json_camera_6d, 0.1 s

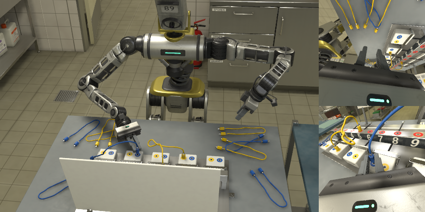R -100 187 1775, 44 75 -50, -89 29 -35, 15. L 346 38 1745, -42 64 64, -32 56 -76, 28. Base. Camera 1240, -4 -82 -57
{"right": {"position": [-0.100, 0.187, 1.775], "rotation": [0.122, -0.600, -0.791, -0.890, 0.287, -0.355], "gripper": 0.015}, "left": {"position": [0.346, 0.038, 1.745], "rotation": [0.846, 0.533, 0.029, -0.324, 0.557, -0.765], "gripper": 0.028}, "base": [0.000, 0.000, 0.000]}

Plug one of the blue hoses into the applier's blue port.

{"right": {"position": [-0.099, 0.191, 1.778], "rotation": [0.129, -0.587, -0.799, -0.886, 0.294, -0.359], "gripper": 0.000}, "left": {"position": [0.346, 0.038, 1.745], "rotation": [0.846, 0.533, 0.029, -0.324, 0.557, -0.765], "gripper": 0.028}, "base": [0.000, 0.000, 0.000]}
